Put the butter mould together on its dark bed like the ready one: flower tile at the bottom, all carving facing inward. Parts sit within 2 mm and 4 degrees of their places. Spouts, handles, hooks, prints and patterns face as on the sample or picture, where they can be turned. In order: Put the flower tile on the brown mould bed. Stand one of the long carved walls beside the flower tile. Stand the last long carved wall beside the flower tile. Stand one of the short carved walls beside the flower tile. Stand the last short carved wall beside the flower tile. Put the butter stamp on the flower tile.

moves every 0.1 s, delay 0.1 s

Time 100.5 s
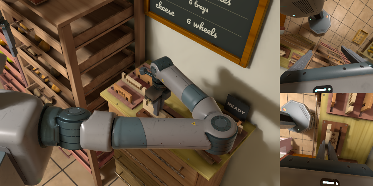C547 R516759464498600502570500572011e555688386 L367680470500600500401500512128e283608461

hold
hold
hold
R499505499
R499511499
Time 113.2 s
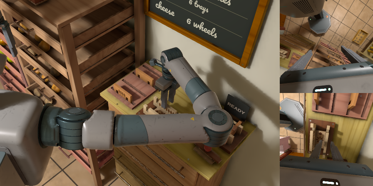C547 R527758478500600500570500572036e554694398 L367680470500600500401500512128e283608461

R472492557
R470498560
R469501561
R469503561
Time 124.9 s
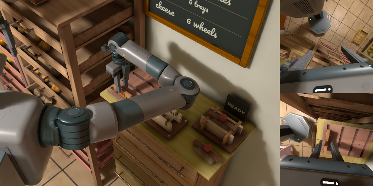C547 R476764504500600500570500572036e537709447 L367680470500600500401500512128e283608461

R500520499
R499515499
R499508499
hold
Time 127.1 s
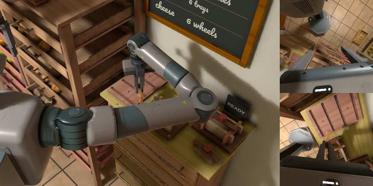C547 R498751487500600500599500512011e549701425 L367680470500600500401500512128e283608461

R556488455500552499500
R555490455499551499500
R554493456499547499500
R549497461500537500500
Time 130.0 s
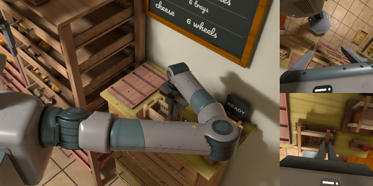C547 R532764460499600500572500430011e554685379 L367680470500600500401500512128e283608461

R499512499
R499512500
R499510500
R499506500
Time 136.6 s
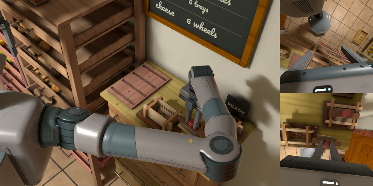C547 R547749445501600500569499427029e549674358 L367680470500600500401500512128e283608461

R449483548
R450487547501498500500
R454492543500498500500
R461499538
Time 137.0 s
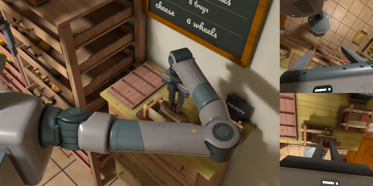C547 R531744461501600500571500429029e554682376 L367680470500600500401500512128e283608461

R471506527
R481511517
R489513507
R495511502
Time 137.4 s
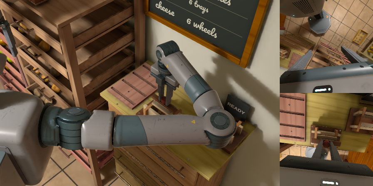C547 R523747470501600500571499430029e555690392 L367680470500600500401500512128e283608461

R498507499
R499503499
hold
hold
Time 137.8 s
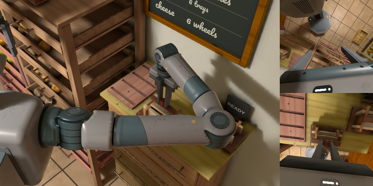C547 R522749470501600500571500430029e555691393 L367680470500600500401500512128e283608461

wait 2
R499503499
R499507499501500500500
R499510499
R499510500
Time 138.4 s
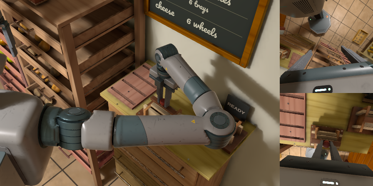C547 R522751470501600500571500430029e555691392 L367680470500600500401500512128e283608461

R498510499
R498510499
R498509499
R499507499
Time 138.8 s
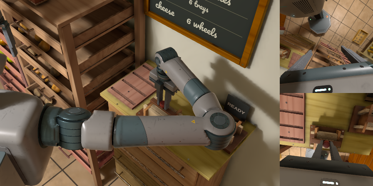C547 R522754470500600501571500430029e555691392 L367680470500600500401500512128e283608461

hold
R499501499
R499500499
hold
hold
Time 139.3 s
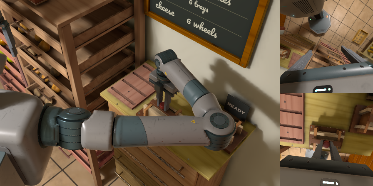C547 R522756470501600501571500430029e555691392 L367680470500600500401500512128e283608461

R499500499500500500525
hold
hold
hold
R498494499
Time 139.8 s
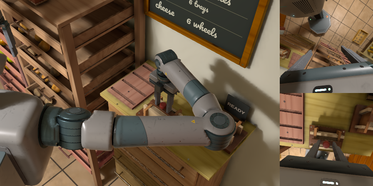C547 R522757470500600501571500430054e555691392 L367680470500600500401500512128e283608461

R498485499
R499472499500500499518
R499458499
R499449499500500500533
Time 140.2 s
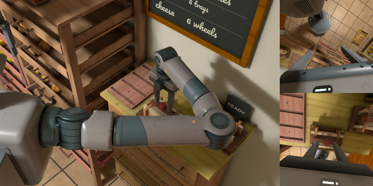C547 R522752470501600501571500430072e555691392 L367680470500600500401500512128e283608461

R498445499
R498448498500500500506
R498455498
R498465498
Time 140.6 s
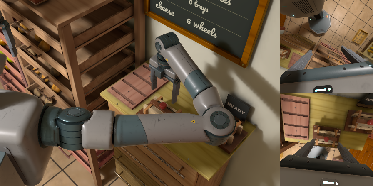C547 R522735470501600501571500430100e555690394 L367680470500600500401500512128e283608461

R499475499e500497510
R499484499e501497507
hold
hold
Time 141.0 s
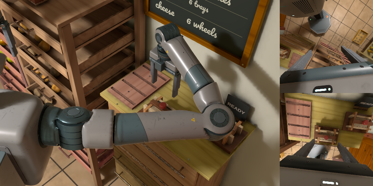C547 R522727470501600501571500430100e555689397 L367680470500600500401500512128e283607461

hold
hold
hold
hold
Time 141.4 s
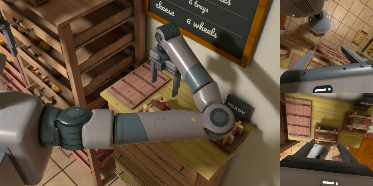C547 R522727470501600501571500430100e555688398 L367680470500600500401500512128e283608461

hold
hold
hold
hold
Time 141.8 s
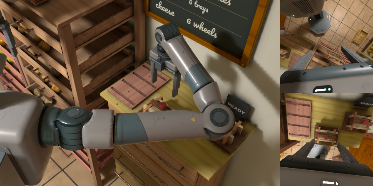C547 R522727470501600501571500430100e555688398 L367680470500600500401500512128e283608461

done
